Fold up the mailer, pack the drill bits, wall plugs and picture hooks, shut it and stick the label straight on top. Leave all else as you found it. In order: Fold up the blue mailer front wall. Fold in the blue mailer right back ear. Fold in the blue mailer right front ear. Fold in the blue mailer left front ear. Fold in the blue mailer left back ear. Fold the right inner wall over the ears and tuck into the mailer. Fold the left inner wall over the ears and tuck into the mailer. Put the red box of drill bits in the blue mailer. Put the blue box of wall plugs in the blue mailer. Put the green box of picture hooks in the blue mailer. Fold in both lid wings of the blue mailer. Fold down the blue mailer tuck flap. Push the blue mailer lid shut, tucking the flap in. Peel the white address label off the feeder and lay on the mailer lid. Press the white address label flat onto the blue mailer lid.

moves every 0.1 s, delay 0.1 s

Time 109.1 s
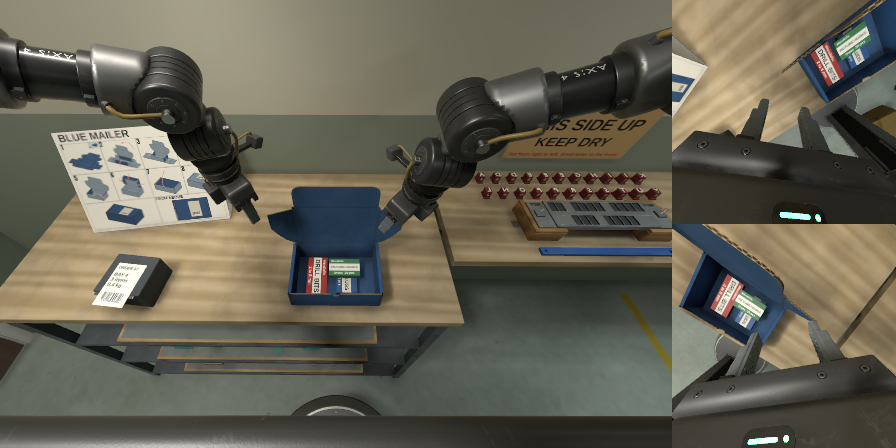C552 R530622349484596525567492574059e593527321 L450620350509599509560502420042e392526319 E500552

R508499519494470494493e493496501 L516502511500528500500
R505501516494470494500e486494503 L516502511500528500500
R504501511494470494493 L516502511499528501503
R504499505494470494500 L516502510499528501500
R504498502495474495500 L515501509499524501500
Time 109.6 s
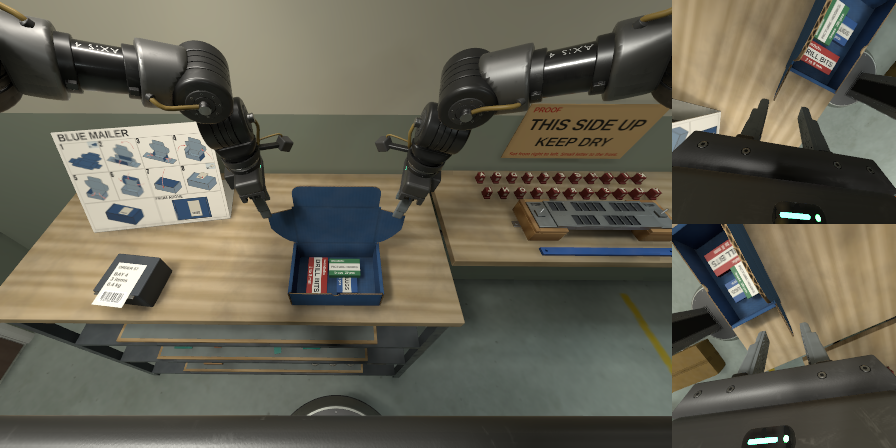C552 R534622356486599506520497598045e591525321 L458621356511599502516501401042e403526322 E500552

R503499500498486497500 L509501505500514500500
hold
L499500499
R500499499500500500500
hold
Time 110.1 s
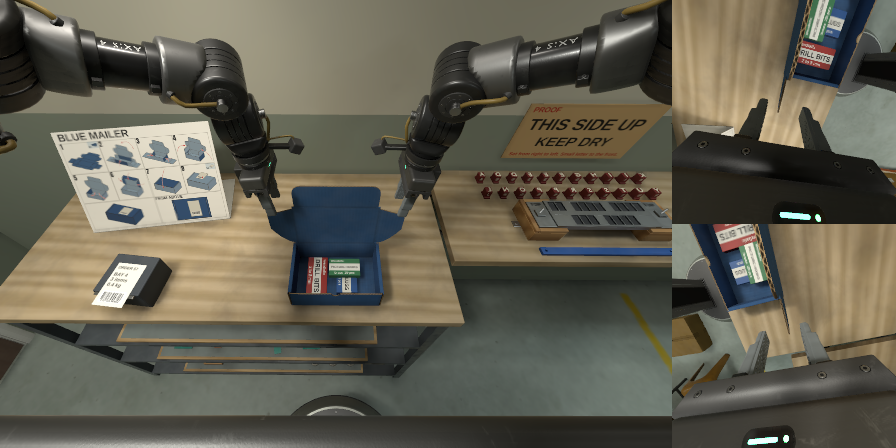C552 R534622356489599501502500600045e586523322 L461621357511599500498500400045e408526324 E500552

hold
R500500501
hold
R499505500500500500493 L500504500500500500492
R498516500499501500500 L501516500499500500500
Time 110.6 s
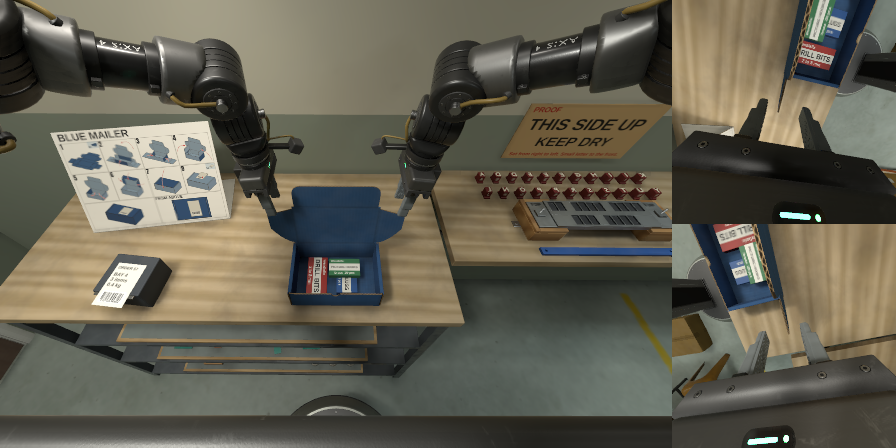C552 R534622357489599500502500600045e586523322 L461621357511599500498500400045e408526324 E500552

R497527501498502500486 L502527501498499500485
R496532502498502500500 L503532502
R496528502 L503528503499499500500
R498515501500501500500 L502516501
R499504499
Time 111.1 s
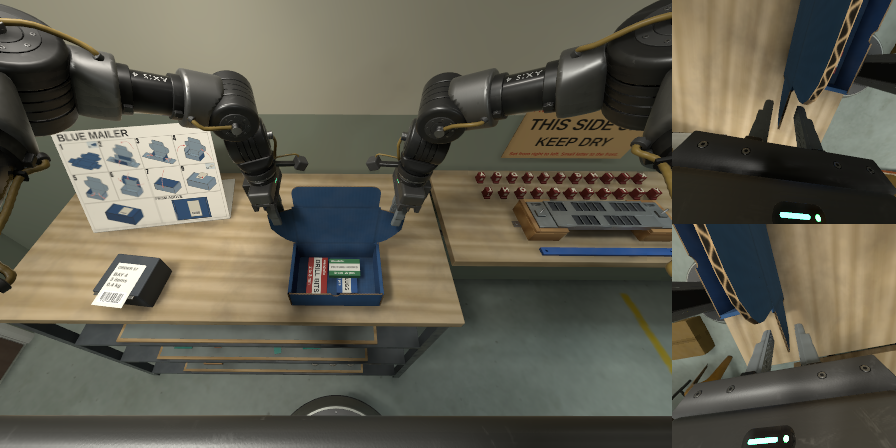C552 R533634357489599498504502600031e583532325 L462634358511599498500498400030e411534326 E500552

hold
R500499498500500500470 L500499498500500500470
hold
hold
hold
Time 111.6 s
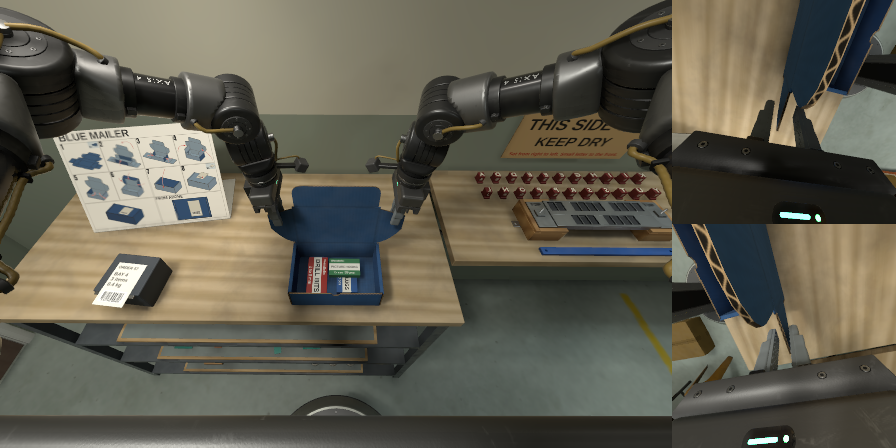C552 R533634357489599498505502600009e583533326 L462634358511599498500498400020e411535327 E500552

hold
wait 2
L500499500
hold
hold
R500499505500503500500 L500498505500498500500
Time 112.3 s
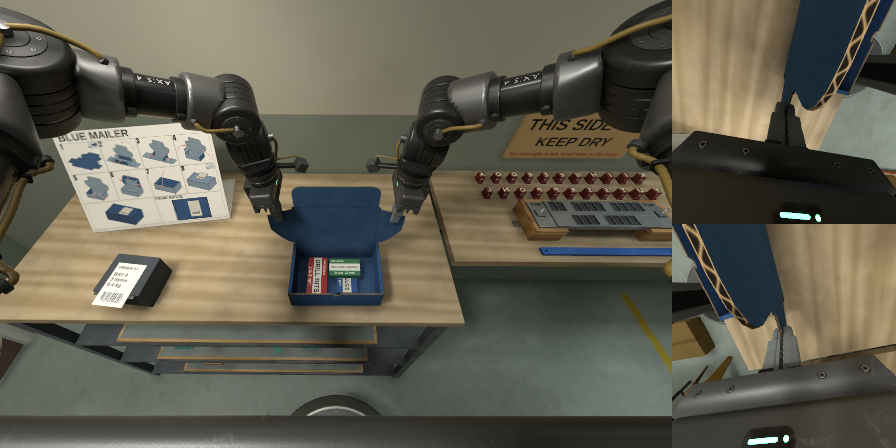C552 R533634357489599498505502600002e583533325 L462634358511599498500498400002e411535327 E500552

R500498512500506500500 L500497511500494500500
R500498523500509499500 L500497522500491500500
R500498533500511499500 L500498532500488500500
R499499542500514499500 L501497542500485500500
R499500547500516499500 L501498547501483501500
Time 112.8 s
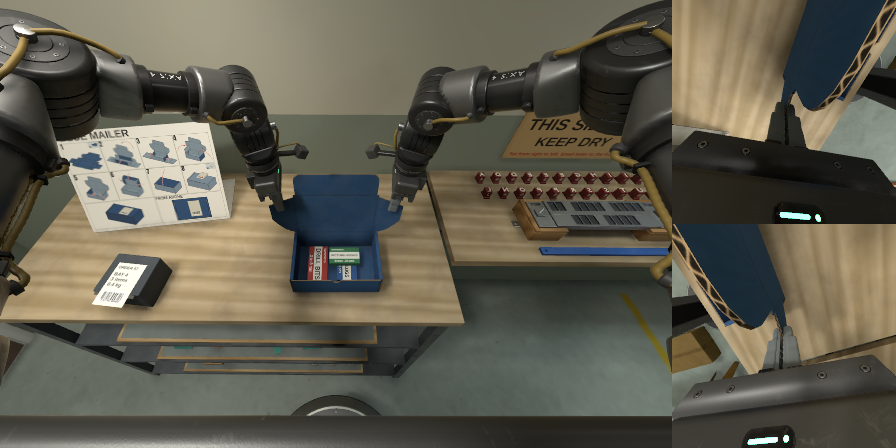C552 R533634367489599499518503598002e579535327 L463633368511599499513497401002e415537328 E500552

R499501548500518499500 L502499548501482501500
R499500545501519499500 L502499544501481501500
R498500534504521499500 L503499534504479500500
R497502522507523499500 L503501523508477500500
R496505504512526500500 L504504505512474499500
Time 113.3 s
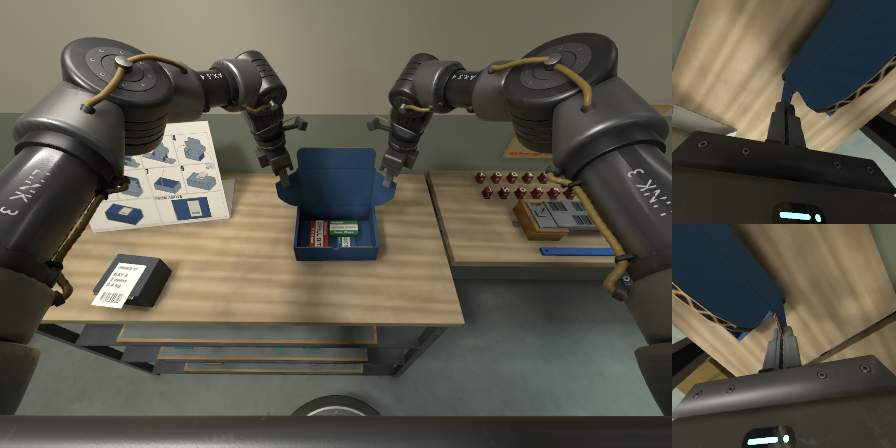C552 R532634388490599505548501588002e563543329 L464634389509599505545500411002e432544330 E500552

R494507490515529502500e542505498 L505506490516471498500e456500497
R492508482517533505500e543511496 L507506481517467495500e457502497
R491509481516536507500 L509508480516463492500
R490509484513538510500 L511508484514461490500
R489509487511539512500 L512508487512460487500
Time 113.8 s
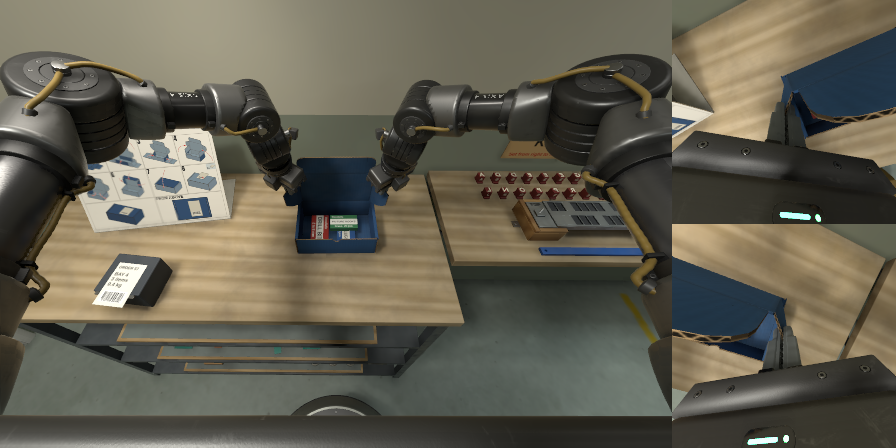C552 R528637383495593535587487547002e578547329 L467637384505593535586514451002e417546330 E500552

R488508488510537513500 L512508489511462486500
R489509489511533513500 L511508489512467486500
R493511489514521509500 L507511489515479490500
R497514488517509504500 L503513488517491495500
R500516487520502501500 L501516487520498498500
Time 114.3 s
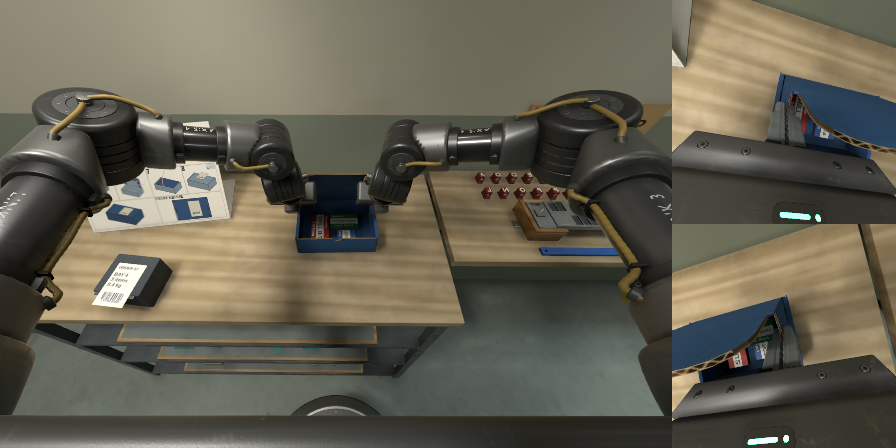C552 R524642378500582557600502496002e578557328 L472641378500582557600499502002e417556330 E500552

R500517488521500500500 L500517488521500499500
R500517490519500500500e494522498 L500517490519501500500
R500514492515500500500 L499514492516501500500
R500509495509500500500 L499509495509500499500
hold
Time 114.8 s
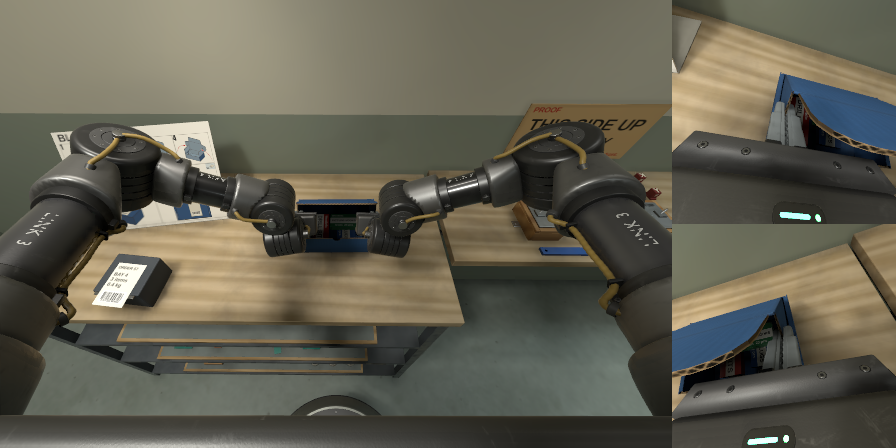C552 R523649372500560580600503497002e577568327 L472649373500560580600498501002e418568328 E500552

hold
L500501500500500500500
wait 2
R500499500499500500520
hold
R500497498
